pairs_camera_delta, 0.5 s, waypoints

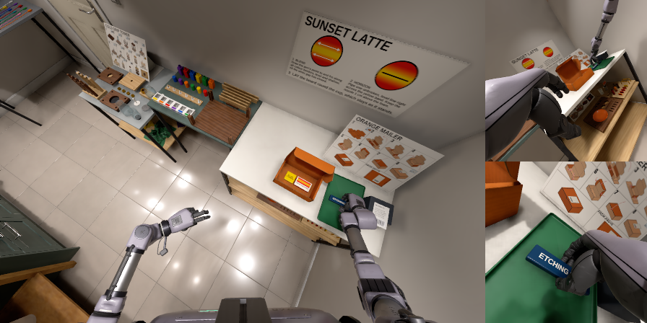R 561 230 934, 0 36 93, 48 -82 32, 29, tips 14 22 124, 22 66 125, 5 66 125, -11 40 59, -27 37 55. L -192 267 769, 48 14 86, -76 57 33, 70, tips 15 -4 125, 24 -89 126, 5 -89 126, -11 -40 66, -27 -38 60. Base. Camera 976, 0 -36 -93

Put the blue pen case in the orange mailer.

R: position x=-36 y=-35 z=-72 grip=-15 thumb thumb_x=+1 thumb_y=+17 thumb_z=-4 index index_x=-1 index_y=-9 index_z=-3 middle middle_x=+0 middle_y=-8 middle_z=-3 ring ring_x=+0 ring_y=+1 ring_z=-3 little little_x=+0 little_y=+1 little_z=-3 | L: position x=+0 y=+0 z=+0 grip=-1 thumb thumb_x=+0 thumb_y=+0 thumb_z=+0 index index_x=+0 index_y=+0 index_z=+0 middle middle_x=+0 middle_y=+0 middle_z=+0 ring ring_x=+0 ring_y=+0 ring_z=+0 little little_x=+0 little_y=+0 little_z=-1
